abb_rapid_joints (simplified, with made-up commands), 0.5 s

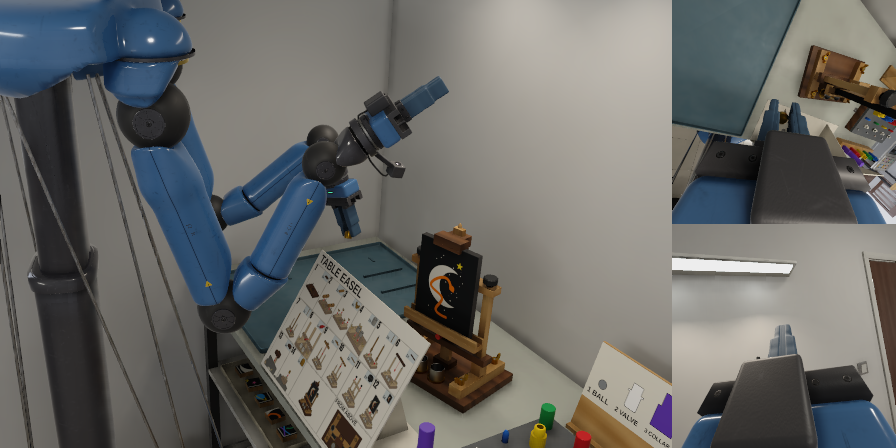R joints 8 10 144 -1 -28 1, 530 -278 700, 80 -12 58, -14 -99 0, 0. L joints -9 10 121 6 -113 45, 504 128 272, 30 -14 -94, 50 -82 28, 17. Torso joints 767. Base. Camera 107 -1341 943, 22 89 -40, 97 -22 3
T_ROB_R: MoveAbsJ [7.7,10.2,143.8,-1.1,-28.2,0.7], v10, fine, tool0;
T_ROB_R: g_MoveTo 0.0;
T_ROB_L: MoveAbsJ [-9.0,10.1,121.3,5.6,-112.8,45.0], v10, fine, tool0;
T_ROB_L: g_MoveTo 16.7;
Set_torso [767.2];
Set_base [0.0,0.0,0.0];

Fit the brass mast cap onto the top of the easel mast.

T_ROB_R: MoveAbsJ [7.7,10.2,143.8,-0.9,-28.2,0.7], v10, fine, tool0;
T_ROB_R: g_MoveTo 0.4;
T_ROB_L: MoveAbsJ [-15.8,30.5,102.2,14.4,-112.7,10.6], v400, fine, tool0;
T_ROB_L: g_MoveTo 0.0;
Set_base [-0.1,-0.2,0.0];
